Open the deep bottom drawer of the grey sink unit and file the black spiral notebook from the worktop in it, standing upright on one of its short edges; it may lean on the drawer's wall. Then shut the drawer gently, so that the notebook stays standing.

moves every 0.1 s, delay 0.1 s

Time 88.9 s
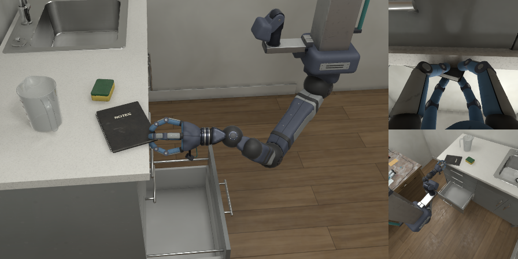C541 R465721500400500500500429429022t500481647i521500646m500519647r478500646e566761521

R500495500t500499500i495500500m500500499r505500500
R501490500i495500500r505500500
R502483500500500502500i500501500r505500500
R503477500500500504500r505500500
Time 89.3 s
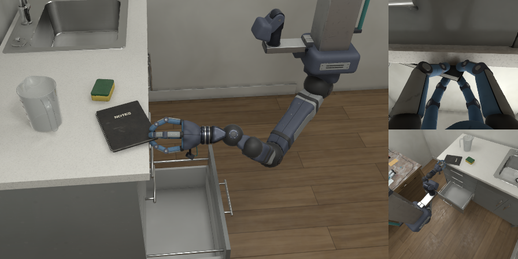C541 R465717500400499499501429429024t500479647i519499647m500519646r483500647e565759520

R503474500500500507500t500505498i494501497m500496498r504500498
R503474500500500509500t500512495i482501492m500486494r514500493
R502480501500501507500t500518491i474501486m500477488r523499486
R502487500500500505500t500519490i474501485m502474485r526499483
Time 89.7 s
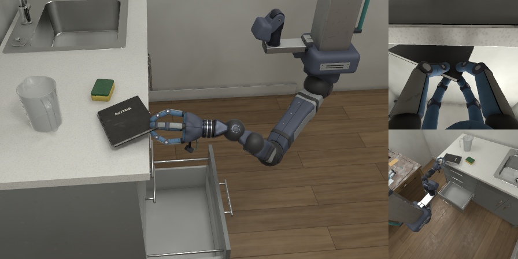C541 R467706501401489500508430429021t500481646i514498645m497518646r484502647e565757519

R501494499500500504500i479503487m505473484r526497483
R500498500i482505489m508475485r526496483
Ri483507490m509477486r525495484
hold
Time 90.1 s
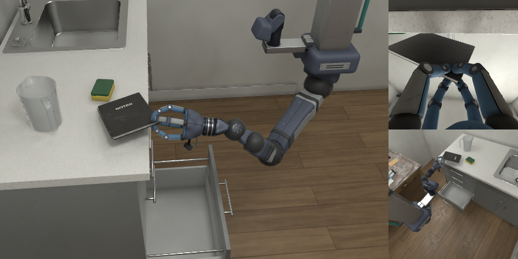C541 R467705501401486500510430430016t500483646i512496644m495516645r485503646e565758519

Rt500515492i483509490r525493484
hold
R499499500i483510490m510477485r525492483
hold
Rt499515491i483511490
hold
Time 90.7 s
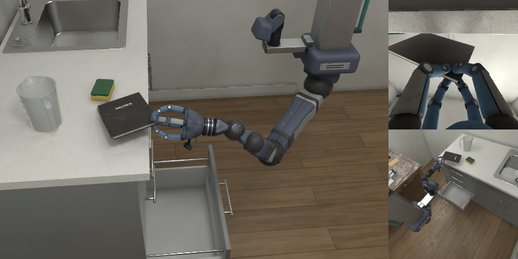C541 R467705500401486500510430430016t500483646i512496644m496515645r485503646e565757519

Rt499515491i483513490m511477485r525491483
hold
R503499501501500502500t499515492i483514490r525490483
R509500502500502504500
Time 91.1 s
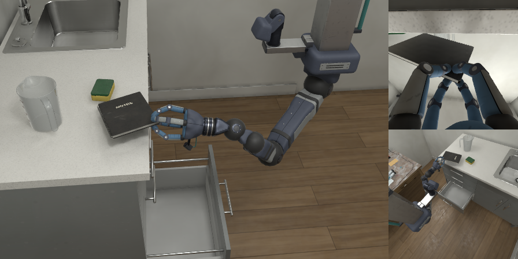C541 R467704501401486500510430430016t500483645i512496644m496515645r486503645e565758519

R520501505499504506500t499515492i484515490m512476485r525489483
R533502508497506508500t499515492i484516490r524488484
R542504512496508509500t499515492
R547505517496509510500t499515492i483516490r524487484
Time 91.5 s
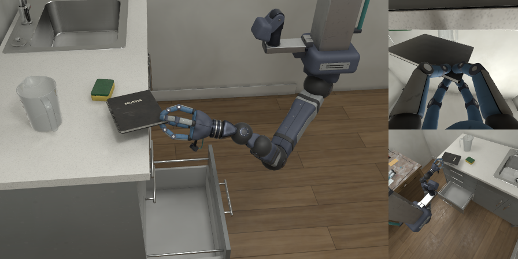C541 R478705504403478507511428431016t500483645i512496644m496515645r486503645e574766517

R546508521495509510500t498515492m513476485
R544513525494509509500t498515492m513476484
R540519527493508508500t498515492
R535525529492506506500t498515491r525486483
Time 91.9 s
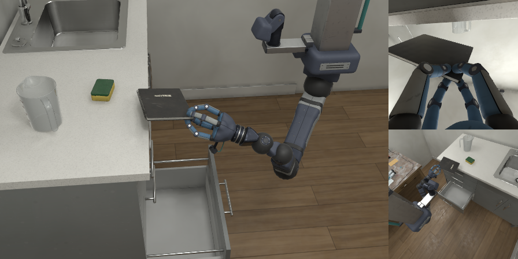C541 R500711515408467523512423438016t500483645i512496645m497515645r486502645e586779520

R528530531491504505500t498515492m513476484
R520535532489502503500t498515492
R513539531488499502500t498515492m514476484
R507542530488498500500t498515492i483517489
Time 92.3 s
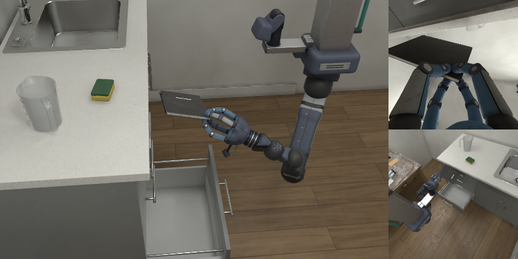C541 R510724528410468530513415449016t500483645i512496645m497515645r486502645e594792530

R501544530488497499500t498515492
R497544529488496498500t498515492
R494544528487495497500t498515492
R493544527486494497500t498515492r524485484
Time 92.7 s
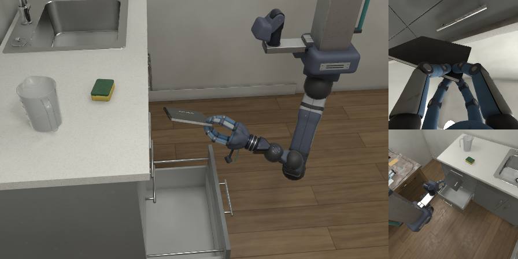C541 R510744541407477530513406468016t500483645i512496645m497515645r486502645e598802545

R492543527486494496500t498515492
R491543527486495495500t498515492m514476484
R491543527485495494500t498515492
R491543526485496493500t498515492i482517488m514476483
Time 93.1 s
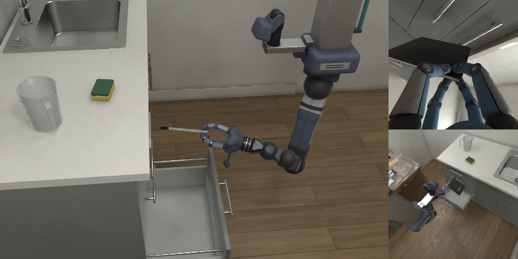C541 R506767554403493525506400494016t500483645i513496645m498515645r486502645e603809561

R492542526485497493500t498515492
R492541525484497493500t498515492
R493541523484497492500t497515492r523485484
R493541522485498491500t497515492i481517488
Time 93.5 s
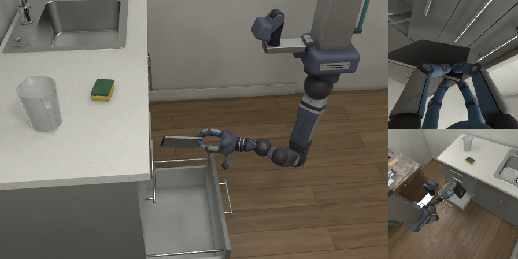C541 R502787565403511520493402519016t500483645i513495645m499515645r487502645e608811572

R493540521485499490500t497515492
R492539519486500490500t497515492r522485485
R492540518486501490500t497515491i481518487
R491540517487501489500t497516492m512477484r521485486
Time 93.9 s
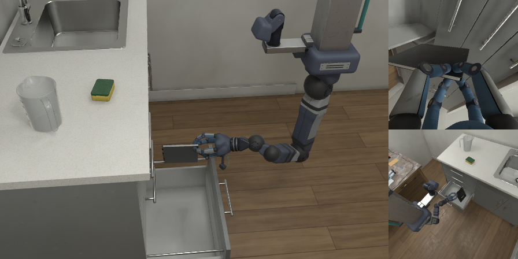C541 R499803573405528516480410538016t500483645i513495645m500514644r488502644e612812578

R490540516487502488500t497516492i480518487
R488539515487502488500t497516492
R486536515487502488500t497516491
R484535516488503488500t497516491
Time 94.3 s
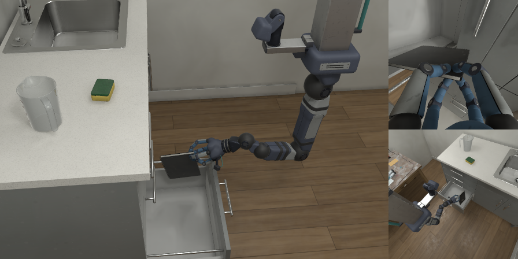C541 R495822580413549511465425556016t500483646i513495645m500514644r488502644e609812579

R478532517488504488500t497516491
R471526519487504489500t497516491m511477485
R465517520486504491500t497516491i480518486
R460508519486503493500t497516491r520485487
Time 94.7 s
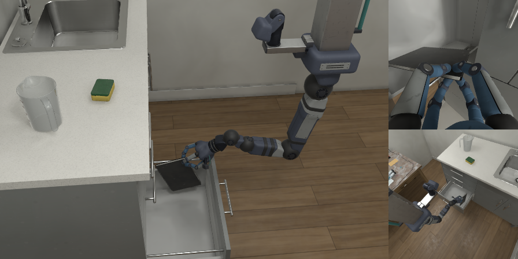C541 R484837588425565505457445572015t500483646i513495645m500514644r488502644e594809582

R461503515490502496500t497516491i479518486
R465502508494501499500t497516491m510478485
R470504502t497516491
R472506501t497516491
